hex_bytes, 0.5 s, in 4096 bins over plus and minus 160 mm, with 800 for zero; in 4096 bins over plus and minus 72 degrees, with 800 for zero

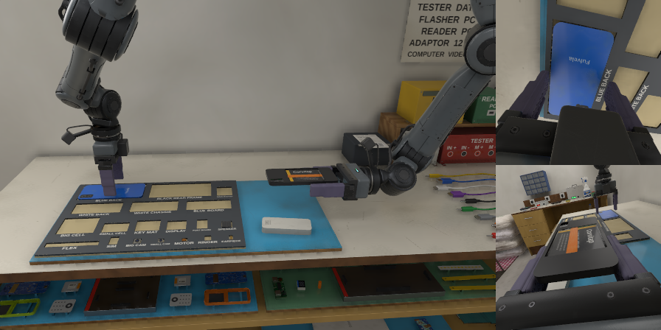R 151 400 813, -99 0 -10, -10 0 99, 77. L -337 453 901, 1 100 1, 9 1 -100, 82. Base. Camera 499, 1 40 91, 100 -1 0

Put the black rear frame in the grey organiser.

800800800800800800546D4F99B6787FD7FD7FE15F800800800
